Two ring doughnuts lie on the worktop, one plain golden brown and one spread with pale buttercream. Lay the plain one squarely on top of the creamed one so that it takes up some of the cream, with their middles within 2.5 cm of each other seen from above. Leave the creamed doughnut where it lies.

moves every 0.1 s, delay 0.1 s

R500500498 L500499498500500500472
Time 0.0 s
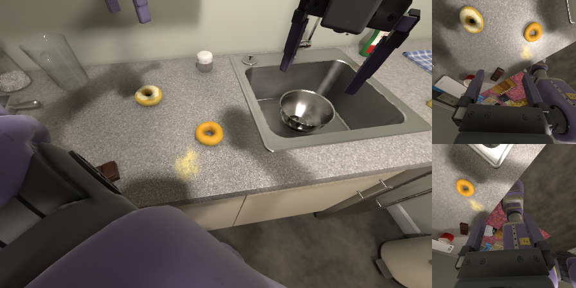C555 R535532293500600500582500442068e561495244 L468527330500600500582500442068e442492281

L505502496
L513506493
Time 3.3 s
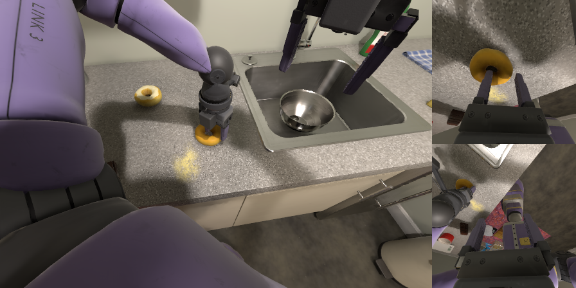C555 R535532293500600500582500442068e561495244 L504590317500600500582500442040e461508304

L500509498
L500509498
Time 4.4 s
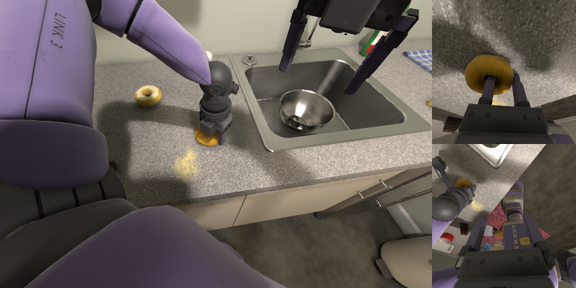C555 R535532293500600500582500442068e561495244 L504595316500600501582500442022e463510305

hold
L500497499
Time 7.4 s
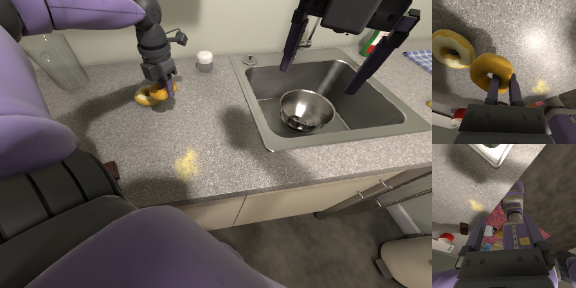C555 R535532293500600500582500442068e562495244 L468577344501600499582499442016e439515297

L466505524
L473510519
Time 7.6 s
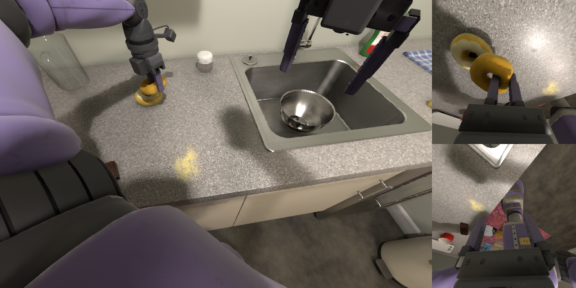C555 R535532293500600500582500442068e562495244 L460577350501600499582499443016e439517298

L481515513
L490516506
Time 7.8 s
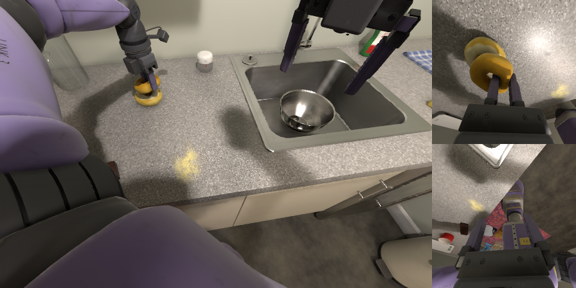C555 R536532293500600500582500442068e562495244 L455580354500600499582499443016e441519300

L496514501
L499511499
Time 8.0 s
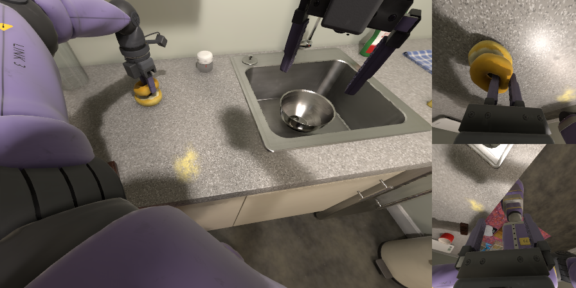C555 R536532293500600500582500442068e562495244 L453584356500600499582500442016e443521301

L500507498501500500507
hold
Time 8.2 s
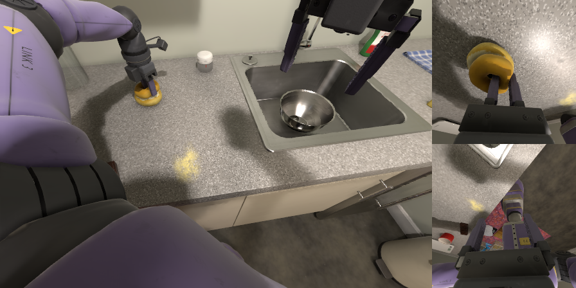C555 R536532293500600500582500442068e562495244 L453587356500600500582500442016e444522302

L500499497
L498497499
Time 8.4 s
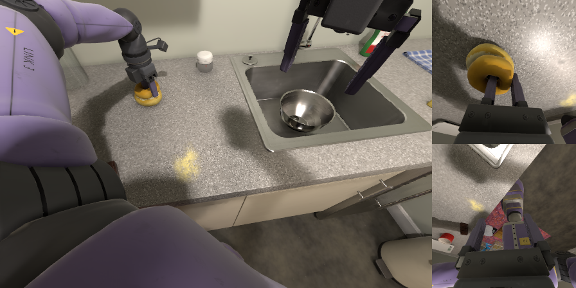C555 R535532293500600500582500442068e562495244 L453587356500600500582500442023e444523302

L497496500
L496496500
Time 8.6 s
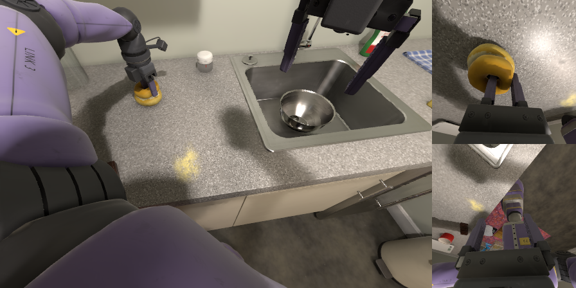C555 R535532293500600500582500442068e562495244 L452587357500600500582500442023e444523302

L495497500
L495498500
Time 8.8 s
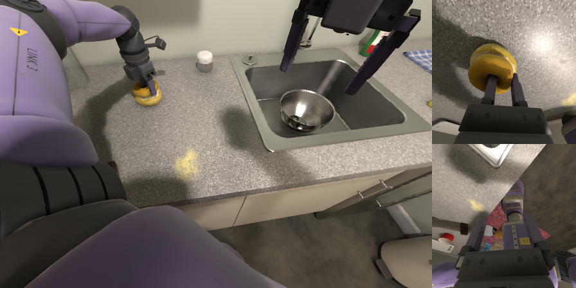C555 R535532293500600500582500442068e562495244 L451586357500600500582500442023e444523302

L497499500
hold
